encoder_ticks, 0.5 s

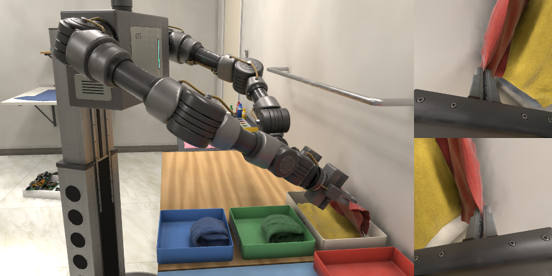R joints 68 18 -103 62 -4 -17 3, 765 -84 112, 74 41 -54, 50 22 84, 4. L joints 75 -9 -117 53 -53 -55 84, 709 41 112, 80 25 -54, -50 -22 -84, 3. Torso joints 815. Base. Camera 631 -1024 537, -27 92 -28, 96 29 1
2820,2258,877,2750,2001,1852,2080,4,2902,1940,711,2654,1442,1427,2999,3,815,0,0,2048

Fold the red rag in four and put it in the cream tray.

2844,2273,858,2794,1926,1834,2129,3,2897,1950,753,2679,1405,1453,3008,0,815,0,0,2048
